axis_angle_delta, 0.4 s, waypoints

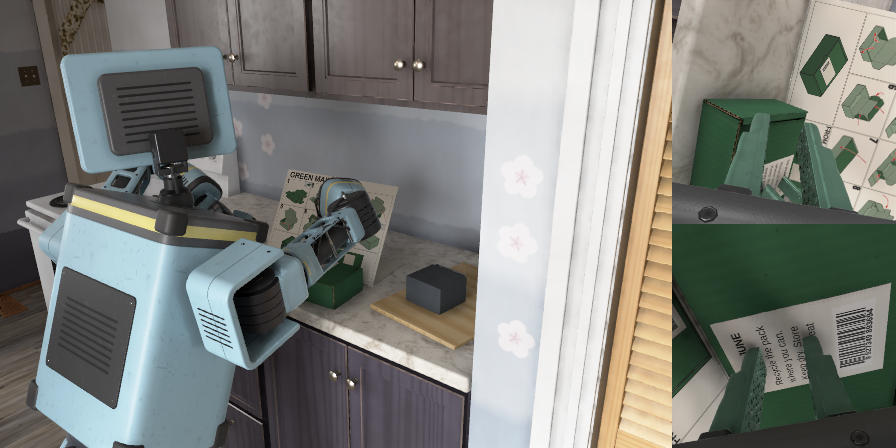R 588 43 86, 0 24 -97, -100 -6 -2, 29. L 451 173 156, 74 21 -63, 64 4 77, 22. Base. Camera -588 -946 765, 74 58 -35, 61 -79 -3

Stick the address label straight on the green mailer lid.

right position: -3.7 -0.1 0.2; rotation: 0.07 0.93 0.35 0.6; gripper: 2.8
left position: 0.1 0.0 0.0
base: 0.0 0.0 0.0
